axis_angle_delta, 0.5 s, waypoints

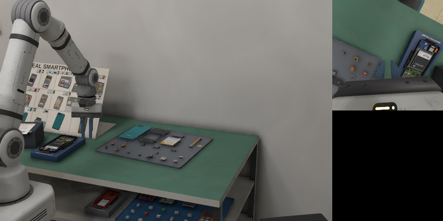R 499 -11 874, -9 1 -100, -48 87 5, 16. Base. Camera -952 -996 1539, 87 39 -31, 41 -91 -1

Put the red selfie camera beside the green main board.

position: 4.3 -5.1 -1.3; rotation: -0.12 0.10 -0.99 30.8
base: 0.0 0.0 0.0
